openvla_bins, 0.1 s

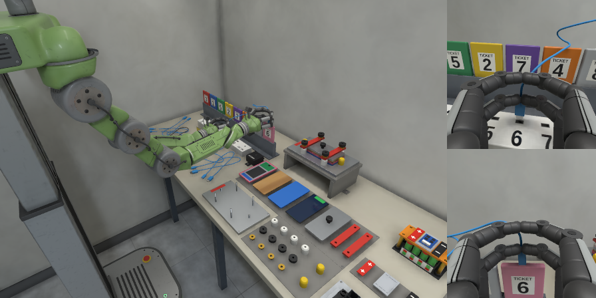R 210 -160 1233, 79 -45 42, 60 41 -69, 0, tips 18 -6 130, 18 4 130, -18 7 131, -18 -8 131. L 19 -138 1422, 75 -43 50, 65 36 -67, 0, tips 18 6 131, 18 -4 131, -18 -8 132, -18 7 132. Base. Camera 1557, -5 -84 -54

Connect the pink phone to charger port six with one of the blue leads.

128 128 128 128 128 128 1 128 128 128 128 128 128 128 128 128 128 128 128 128 129 129 128 128 128 0 128 128 128 128 128 128 128 128 128 128 128 128 128 128 128
